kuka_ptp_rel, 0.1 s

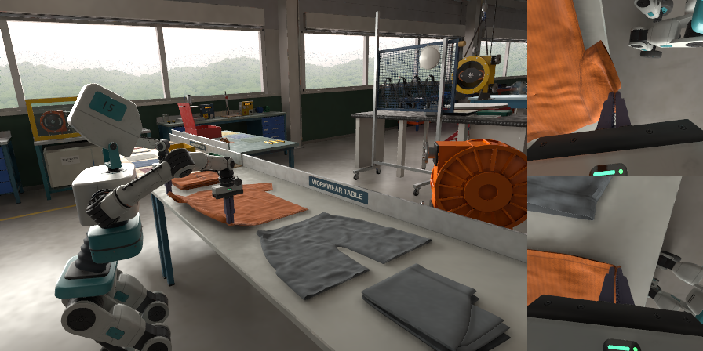R joints 121 12 -124 77 -54 74 -53, 516 -75 855, 0 0 -100, -97 -24 0, 5. L joints 24 122 -15 130 120 -80 -49, 277 389 892, 0 0 -100, -97 -24 0, 4. Torso joints 212. Base. Camera 261 -1451 1417, 28 92 -25, 95 -31 -5

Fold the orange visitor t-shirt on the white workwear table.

R: PTP_REL {A1 1.57, A2 1.18, A3 -0.34, A4 3.38, A5 0.20, A6 -0.81, A7 1.38}
R: GRIP(6.7)
L: PTP_REL {A1 2.69, A2 1.12, A3 -0.66, A4 0.83, A5 1.59, A6 -1.13, A7 -0.39}
L: GRIP(0.0)
